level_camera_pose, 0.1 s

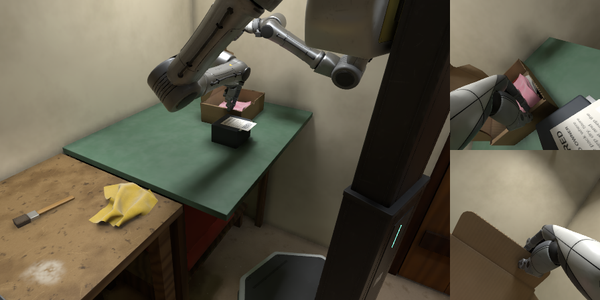R 0 239 1357, -60 74 30, -67 -67 32, 0, tips 18 46 134, 26 59 135, 9 59 136, -11 60 132. L 33 458 1139, -13 99 7, -46 1 -89, 0, tips 17 -41 134, 19 -59 135, 7 -48 71, -11 -46 63. Base. Camera 1350, 1 50 87, 100 -3 0
R500560589440574530433433532000t500500500i500500500m500500500r500500500 L508614535487599507454501411000t500500500i500500500m500500500r500500500 B500500500

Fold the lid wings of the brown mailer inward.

R500563589437571532437429531000t502534483i495482491m496486493r500492496 L508615535487599507453500412000t499477491i503523489
